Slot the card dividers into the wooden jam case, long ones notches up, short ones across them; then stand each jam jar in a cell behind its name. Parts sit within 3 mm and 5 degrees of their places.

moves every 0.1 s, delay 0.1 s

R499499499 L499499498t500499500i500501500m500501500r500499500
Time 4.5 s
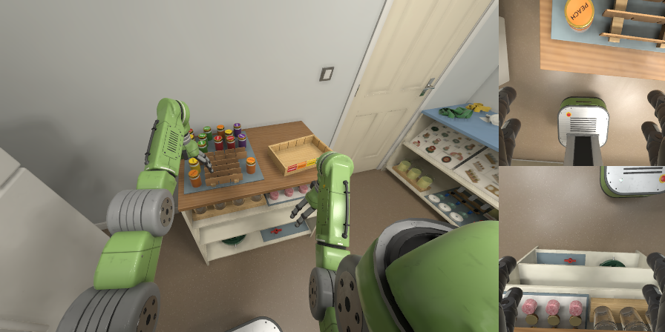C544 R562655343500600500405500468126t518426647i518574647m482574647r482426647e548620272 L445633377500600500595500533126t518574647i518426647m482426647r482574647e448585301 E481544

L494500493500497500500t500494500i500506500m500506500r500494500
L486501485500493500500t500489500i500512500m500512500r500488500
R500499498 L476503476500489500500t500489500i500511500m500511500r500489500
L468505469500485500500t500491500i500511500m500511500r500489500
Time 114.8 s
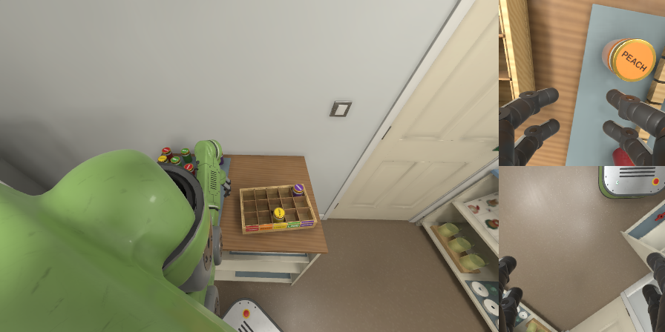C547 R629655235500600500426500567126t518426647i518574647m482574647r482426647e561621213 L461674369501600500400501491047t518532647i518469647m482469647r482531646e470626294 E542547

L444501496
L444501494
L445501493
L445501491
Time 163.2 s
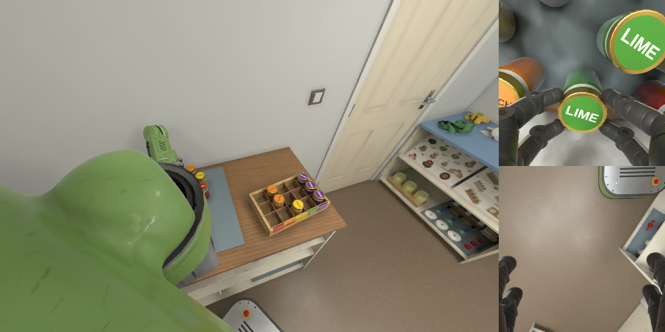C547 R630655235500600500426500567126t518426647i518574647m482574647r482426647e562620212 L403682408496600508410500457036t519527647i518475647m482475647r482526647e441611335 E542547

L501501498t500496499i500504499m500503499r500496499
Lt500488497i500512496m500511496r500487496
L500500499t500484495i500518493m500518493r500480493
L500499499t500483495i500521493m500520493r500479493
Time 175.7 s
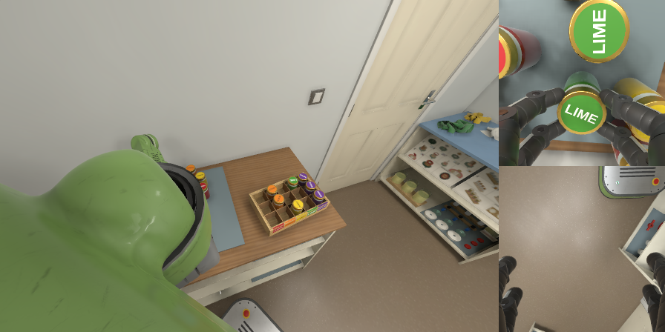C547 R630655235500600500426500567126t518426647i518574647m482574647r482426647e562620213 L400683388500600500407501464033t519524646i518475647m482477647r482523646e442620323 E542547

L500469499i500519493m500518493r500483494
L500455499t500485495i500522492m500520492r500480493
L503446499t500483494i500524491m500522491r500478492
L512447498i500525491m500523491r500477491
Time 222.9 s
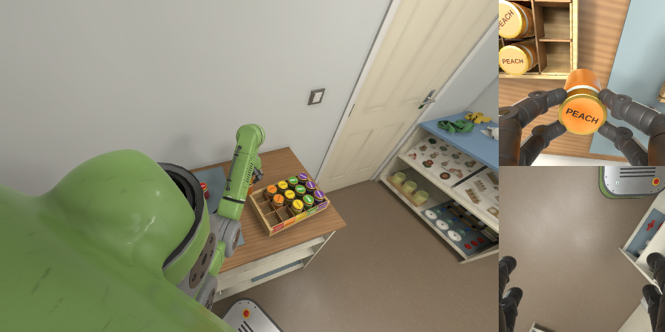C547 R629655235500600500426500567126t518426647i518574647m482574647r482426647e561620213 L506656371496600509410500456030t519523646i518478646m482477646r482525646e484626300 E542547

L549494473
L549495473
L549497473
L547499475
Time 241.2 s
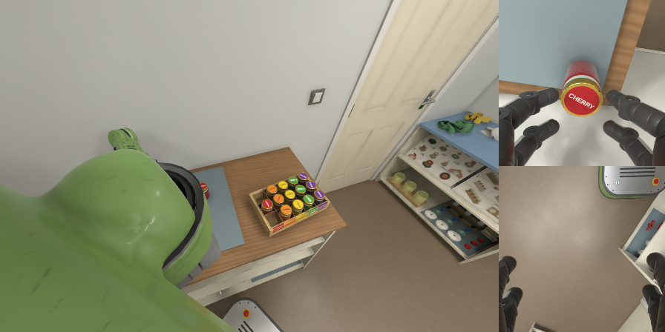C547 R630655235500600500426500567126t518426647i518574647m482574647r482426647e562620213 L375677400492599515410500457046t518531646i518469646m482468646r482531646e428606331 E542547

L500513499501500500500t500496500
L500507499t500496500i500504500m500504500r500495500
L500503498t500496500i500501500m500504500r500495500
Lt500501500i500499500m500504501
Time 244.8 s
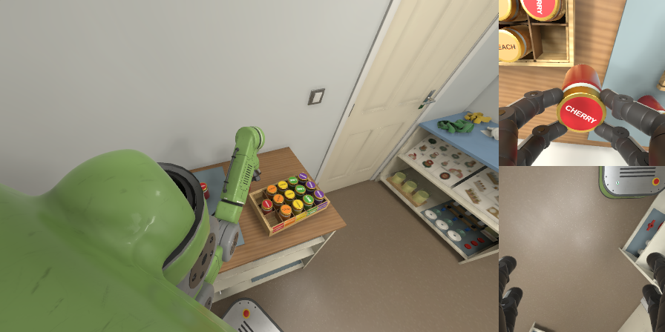C547 R629655235500600500426500567126t518426647i518574647m482574647r482426647e561620213 L503657375492598516410499456035t519524646i518474646m482478645r482521645e484625299 E542547

L535499492
L519498495
hold
hold
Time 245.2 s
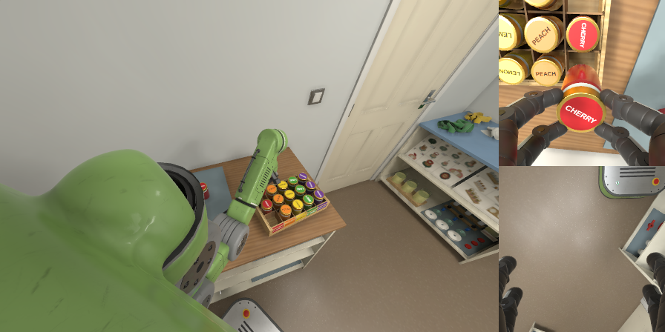C547 R629655235500600500426500567126t518426647i518574647m482574647r482426647e561620213 L515657373492598516410500456035t519524646i518474646m482478645r482521645e487625300 E542547

hold
hold
hold
L499504500498500499500
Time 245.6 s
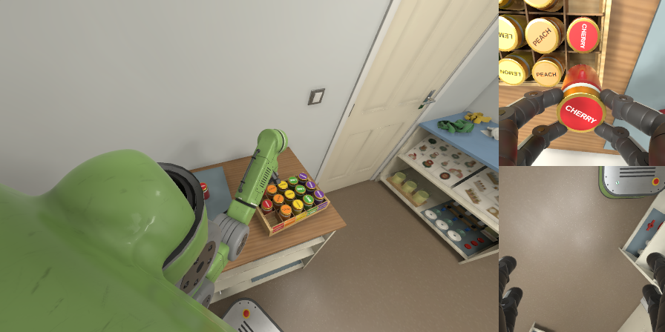C547 R629655235500600500426500567126t518426647i518574647m482574647r482426647e561620213 L515657373492598516410500457035t519524646i518474646m482478645r482521645e487625300 E542547

L498510500497500498500
L498517500
L498521500
L498521499
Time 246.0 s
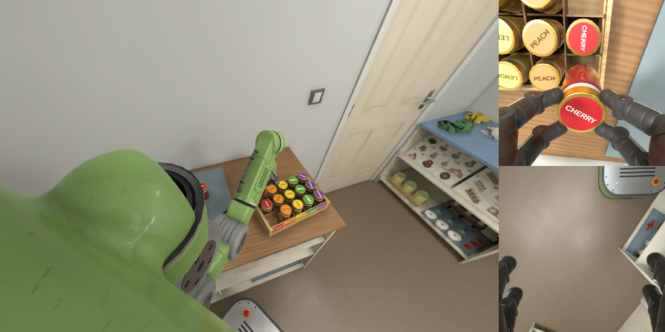C547 R629655235500600500426500567126t518426647i518574647m482574647r482426647e561620213 L515663373494599513410500457035t519524646i518474646m482478645r482521645e486629300 E542547

L499520499m500520493r500479492
L500522499
L500523499
L499523499
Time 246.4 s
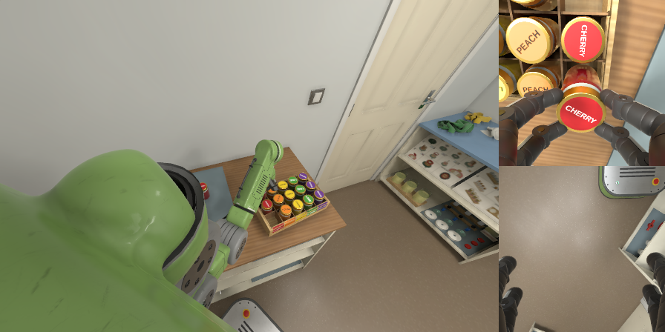C547 R629655235500600500426500567126t518426647i518574647m482574647r482426647e561620213 L515673373494599513410500457035t519524646i518474646m482478645r482521645e486634299 E542547

L499521499
L499516499
L499510498
L499504499
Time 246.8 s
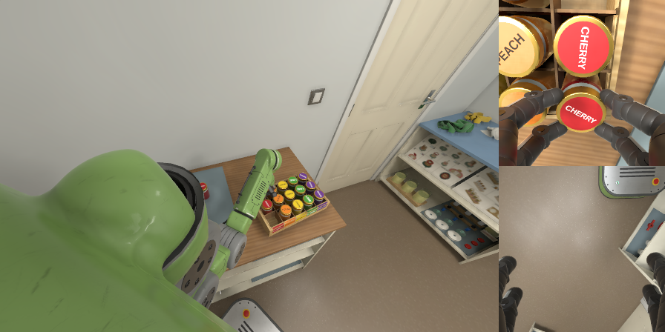C547 R629655235500600500426500567126t518426647i518574647m482574647r482426647e561620213 L515681373494599513410500457034t519524646i518474646m482478645r482521645e485637297 E542547

L499502499t500487496i500519494m500515495r500484495
Lt500496499i500507499m500505499r500494499
Lt500501500i500499500m500499500r500501500
Lt500501500i500499500m500499500r500501500
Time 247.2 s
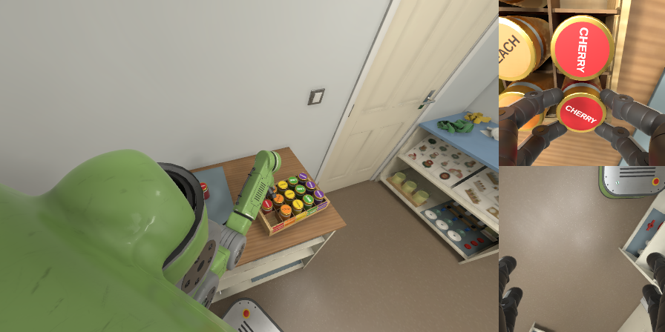C547 R629655235500600500426500567126t518426647i518574647m482574647r482426647e561620213 L515682374494599514410501457036t519525646i518473646m482477646r482522646e485637298 E542547

Lt500501500i500499500m500499500r500501500
Li500499500
hold
hold
L499487499
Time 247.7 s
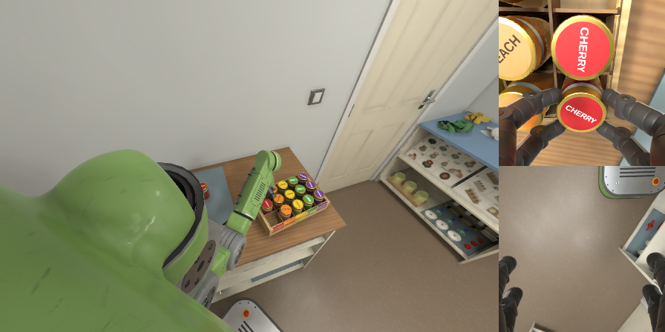C547 R629655235500600500426500567126t518426647i518574647m482574647r482426647e561620213 L515682374495599514410501457039t519527646i518472646m482475646r482523646e485637298 E542547

L497474500t500502500i500497500m500498500r500502500
L484473502499500500500t499504500i500495500m500494500r500507500
L468481504498500499500i500497500r500507500
L456490507497500499500t500502500i500499500
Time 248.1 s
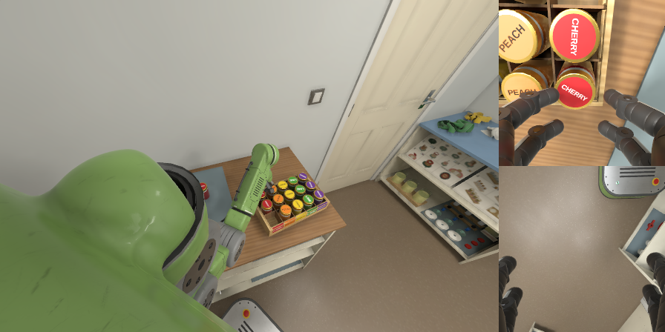C547 R629655235500600500426500567126t518426647i518574647m482574647r482426647e561620213 L508672374495599513410501457046t518530646i518468646m482471646r482529646e483634298 E542547

L449497508497500499500r500503500
L446502509497500499500
L446504508497500500500
L447503508497499500500
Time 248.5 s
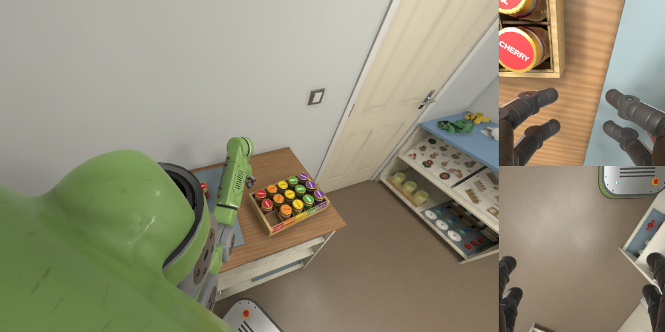C547 R629655235500600500426500567126t518426647i518574647m482574647r482426647e561620213 L486673378497600508410501457047t519531646i518468646m482469646r482531646e478633300 E542547

L448503508498499500500m500499500e486494510
L447503509498500500500e486493512
Re500501500 L447503508498500500500e484492513
L446503508498500499500
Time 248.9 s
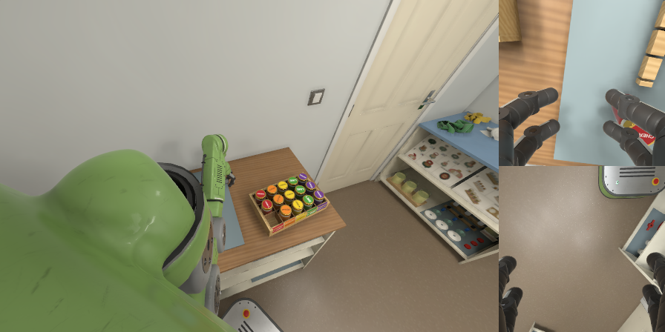C547 R629656235500600500426500567126t518426647i518574647m482574647r482426647e561621213 L464675382499600504410500456047t519531646i518468646m482469646r482531646e471631305 E542547

L448502508498500499500
L456502506498500500500
L467501505
L482500502499500501500
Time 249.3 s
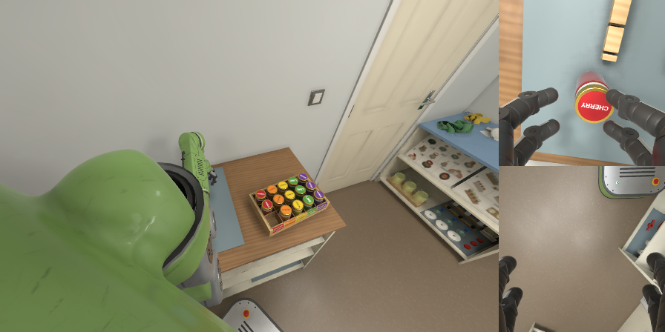C547 R629656235500600500426500567126t518426647i518574647m482574647r482426647e562621212 L445677385500600501410500457047t519531646i518468646m482469646r482531646e464628311 E542547

hold
hold
hold
hold
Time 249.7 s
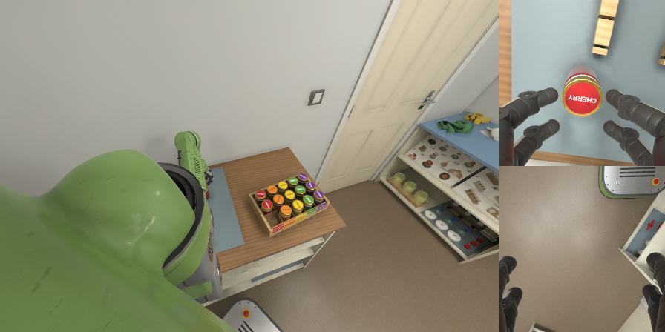C547 R629656235500600500426500567126t518426647i518574647m482574647r482426647e561621213 L444676385499600500410500457047t519531646i518468646m482469646r482531646e463628312 E542547

hold
hold
L501499499
hold
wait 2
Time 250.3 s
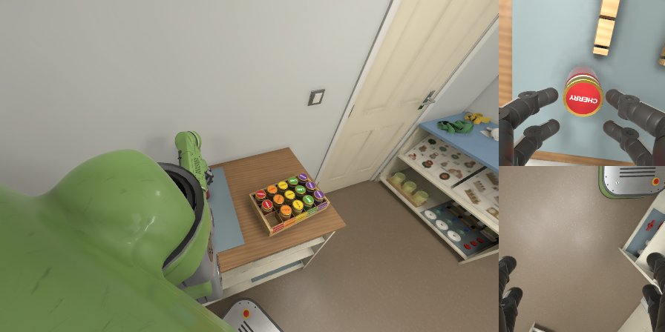C547 R629656235500600500426500567126t518426647i518574647m482574647r482426647e561621213 L444676385499600500410499456047t519531646i518468646m482469646r482531646e464628311 E542547

L500503497
L500507495
L500510495
L500511497t500498500i500502500m500502500r500498500
L500511499t500496500i500504500m500504500r500496500
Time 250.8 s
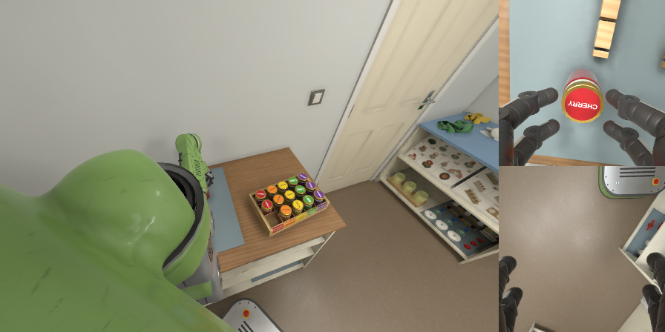C547 R629656235500600500426500567126t518426647i518574647m482574647r482426647e561621213 L444680384499600500410499457047t519531646i518468646m482469646r482531646e464630310 E542547

L500509499t500496500i500504500
L500506499t500496500i500504500m500504500r500496500
Lt500496500i500504500m500504500r500496500
L500500499t500496500i500504500r500496500
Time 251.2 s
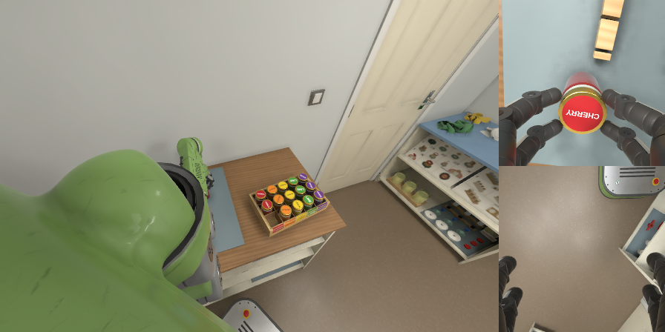C547 R629656235500600500426500567126t518426647i518574647m482574647r482426647e561621213 L444683384499600500410499456037t519526646i518473646m482473646r482527646e464631310 E542547

L500500499t500501500i500504500m500504500r500496500
Lt500499500i500501500m500500501r500499500
L500499499t500492498i500509498m500509498r500491498
Lt500486496i500516495m500516495r500483495
L500496499i500517494m500517494r500483494
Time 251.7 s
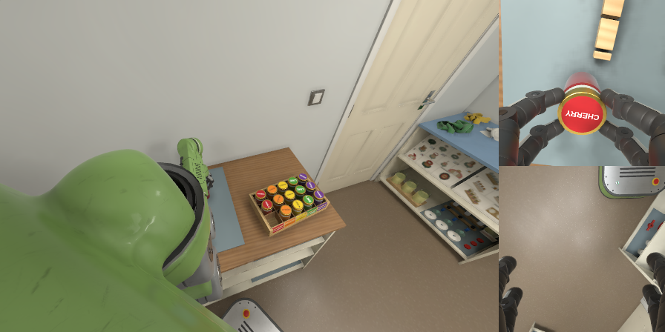C547 R629656235500600500426500567126t518426647i518574647m482574647r482426647e561621213 L444683384499600500410499456032t519524646i518476646m482476646r482525646e464631310 E542547

L502485498r500484495
L506472496i500517494m500517494r500483494
L517464491t499486495i500520493m500519493r500481493
L528462486t499485494i500522492m500522492r500478492
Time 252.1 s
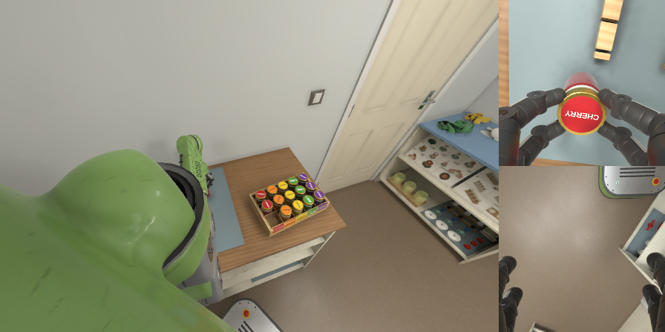C547 R629656235500600500426500567126t518426647i518574647m482574647r482426647e562621212 L446676383499600500410500456031t519523646i518476646m482476646r482524646e466628308 E542547

L538468481500500499500t500484494i500523492m500523492r500477492
L544476479t500484494
L546483478i500523491
L547486478
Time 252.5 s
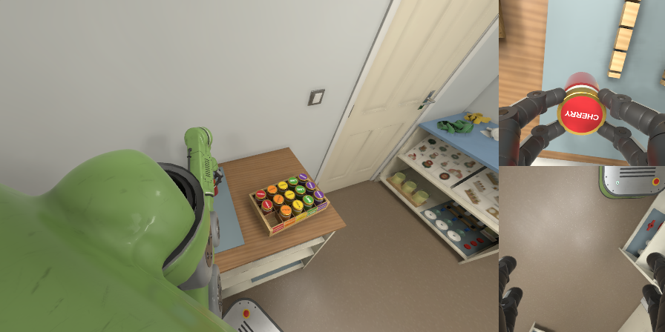C547 R629656235500600500426500567126t518426647i518574647m482574647r482426647e561621213 L462664376500600501410500456030t519523646i518477646m482477646r482523646e471625301 E542547

L548489478
L548491477
L548492477
L548492477
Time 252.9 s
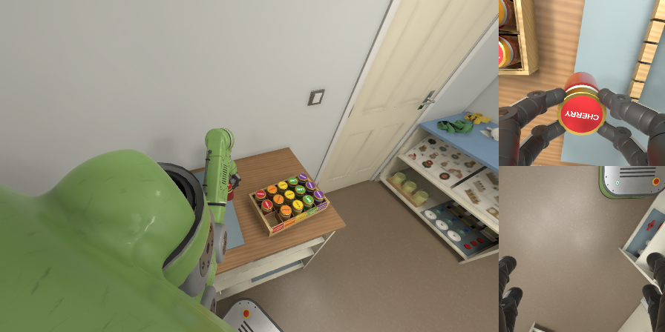C547 R629656235500600500426500567126t518426647i518574647m482574647r482426647e561621213 L483660366499600501410500456030t519523646i518477646m482477646r482523646e476625293 E542547

L548492477
L548493477
L548493477
L548493477
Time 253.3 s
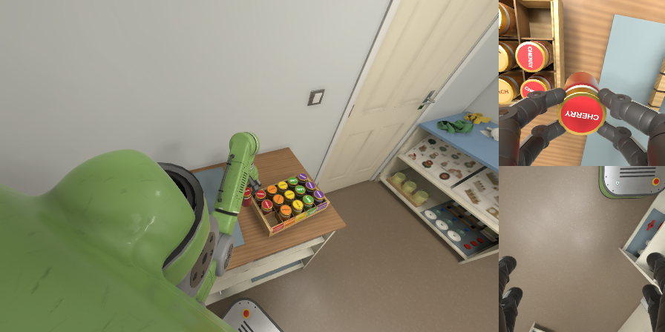C547 R629656235500600500426500567126t518426647i518574647m482574647r482426647e561621213 L503657357499600501410500456030t519523646i518477646m482477646r482523646e479623289 E542547

L548495477
L546497478
L538501482
L528505486
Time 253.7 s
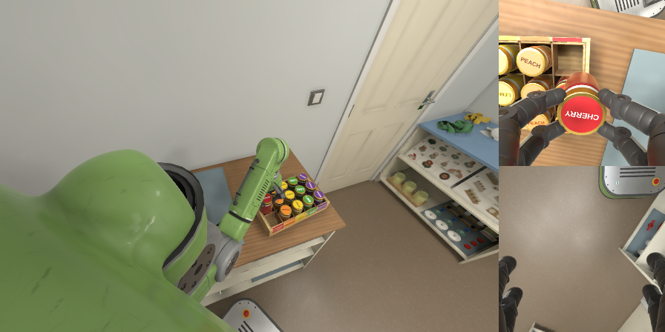C547 R629656235500600500426500567126t518426647i518574647m482574647r482426647e561621213 L523656348499600501410500457030t519523646i518477646m482477646r482523646e484622288 E542547

L515504492
hold
L499499499
hold
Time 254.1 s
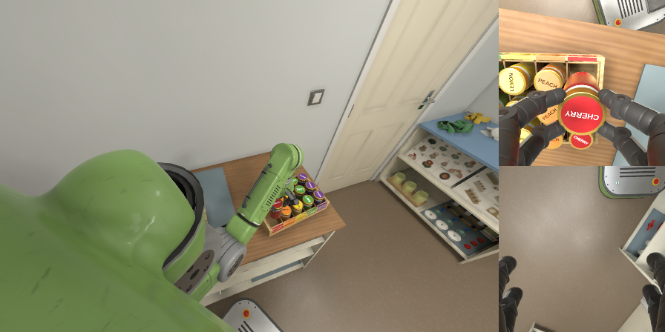C547 R629656235500600500426500567126t518426647i518574647m482574647r482426647e561621213 L529658346500600501410500456030t519523646i518477646m482477646r482523646e484623288 E542547

L499500499
L500507499
L501516498
L500523499
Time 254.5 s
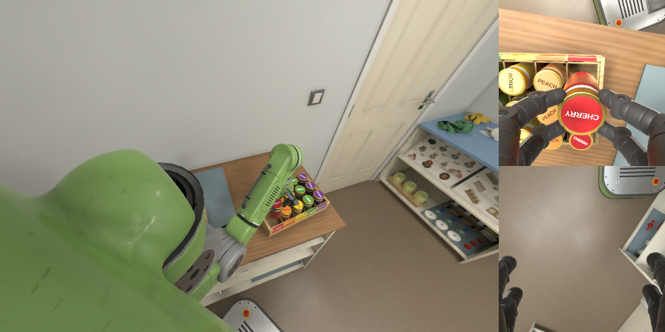C547 R629656235500600500426500567126t518426647i518574647m482574647r482426647e561621213 L529660346500600500410500457030t519523646i518477646m482477646r482523646e485627289 E542547

L499527499
L499526499
L499524499
L499525499
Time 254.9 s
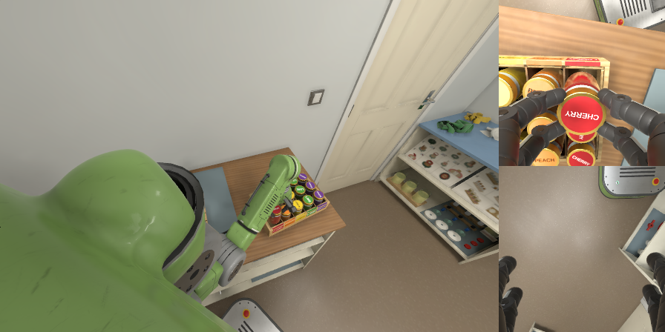C547 R629656235500600500426500567126t518426647i518574647m482574647r482426647e561621213 L529672345500600500410500456030t519523646i518477646m482477646r482523646e484635288 E542547

L499526499
L499520499
L499512499
L499505499
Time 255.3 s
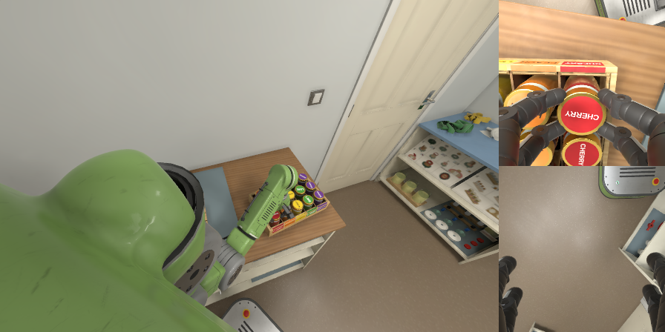C547 R629656235500600500426500567126t518426647i518574647m482574647r482426647e561621213 L529682345500600500410500456030t519523646i518477646m482477646r482523646e483641287 E542547

L499502499t499488496i501517494m501517494r501483494
Lt500496499i500506499m500506499r500494499
Lt500501500i500499500m500499500r500501500
Lt500501500i500499500m500499500r500501500
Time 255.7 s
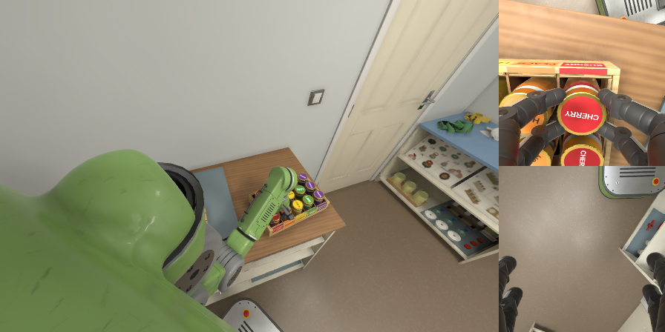C547 R629656235500600500426500567126t518426647i518574647m482574647r482426647e561621213 L529682345500600501410500456033t519524646i518475646m482475646r482524646e483641287 E542547

Lt500502500i500499500m500499500r500502500
Lt500502500i500499500m500498500
hold
Lr500501500
hold
Lm500498500
Li500500499
